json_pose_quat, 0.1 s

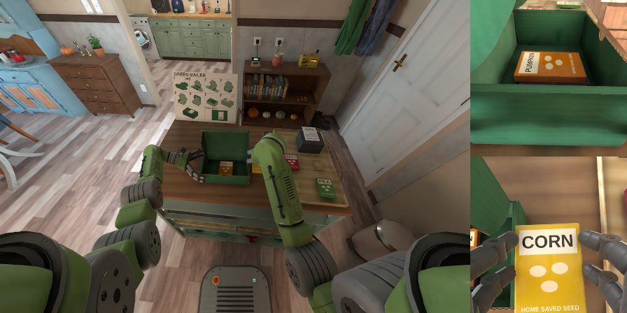R 553 -111 1033, 54 -4 -84, -7 -100 0, 54, tips 18 -35 147, 18 35 146, -18 39 147, -18 -39 147. L 580 144 943, -5 -95 -30, -100 6 0, 126, tips 19 81 138, 18 -86 137, -18 -81 140, -18 79 141. Base. Head 0 50. Camera 109 1 1580, 64 0 -77, 0 -100 0
{"right": {"position": [0.553, -0.111, 1.033], "rotation": [0.010, 0.959, -0.031, 0.282], "gripper": 0.054, "thumb": [0.018, -0.035, 0.147], "index": [0.018, 0.035, 0.146], "middle": [-0.018, 0.039, 0.147], "ring": [-0.018, -0.039, 0.147]}, "left": {"position": [0.580, 0.144, 0.943], "rotation": [0.430, 0.553, -0.586, 0.407], "gripper": 0.126, "thumb": [0.019, 0.081, 0.138], "index": [0.018, -0.086, 0.137], "middle": [-0.018, -0.081, 0.140], "ring": [-0.018, 0.079, 0.141]}, "base": [0.000, 0.000, 0.000], "head": [0.001, 0.874]}

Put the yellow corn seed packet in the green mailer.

{"right": {"position": [0.536, -0.061, 1.029], "rotation": [0.009, 0.961, -0.030, 0.276], "middle": [-0.018, 0.001, 0.136], "ring": [-0.018, -0.002, 0.136]}, "left": {"position": [0.580, 0.144, 0.939], "rotation": [0.426, 0.558, -0.588, 0.403], "thumb": [0.019, 0.062, 0.145], "index": [0.017, -0.060, 0.148], "middle": [-0.018, -0.008, 0.144], "ring": [-0.019, 0.007, 0.144]}, "head": [0.003, 0.874]}
